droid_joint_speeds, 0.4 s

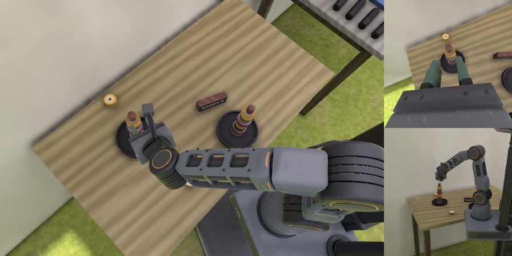R joints 31 6 121 105 -40 105, 392 -333 292, 13 -79 -59, -99 -17 2, 34. Torso joints 505. Base. Camera 420 -54 1000, -20 -31 -93, -93 36 8

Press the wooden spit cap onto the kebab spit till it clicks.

done
